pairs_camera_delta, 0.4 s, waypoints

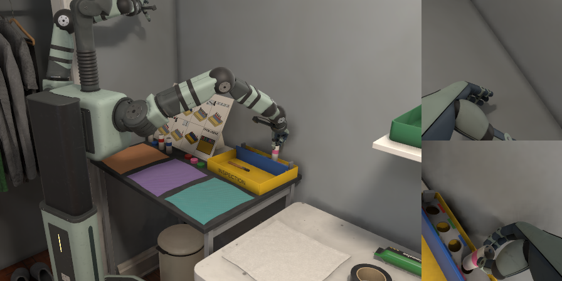R 270 23 1638, -13 88 45, 57 -30 77, 17, tips 13 25 104, 20 55 104, 5 56 105, -8 36 47. L -282 -579 1755, 26 25 93, 19 94 -30, 80, tips 12 7 104, 18 -85 106, 3 -86 105, -11 -86 102. Base. Camera 757, 0 -93 -38

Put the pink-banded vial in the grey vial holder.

R: position x=+0 y=+1 z=+1 rotation rx=-1.0 ry=+0.8 rz=-2.0 grip=-15 thumb thumb_x=+0 thumb_y=+9 thumb_z=-2 index index_x=-1 index_y=-3 index_z=-1 middle middle_x=+1 middle_y=-6 middle_z=-2 ring ring_x=+0 ring_y=+0 ring_z=+0 | L: position x=+0 y=+0 z=+0 grip=-1 thumb thumb_x=+0 thumb_y=+0 thumb_z=+0 index index_x=+0 index_y=+0 index_z=-1 middle middle_x=+0 middle_y=+0 middle_z=+0 ring ring_x=+0 ring_y=+0 ring_z=+0 | base forward=+0 left=+0 turn_left=+0.0
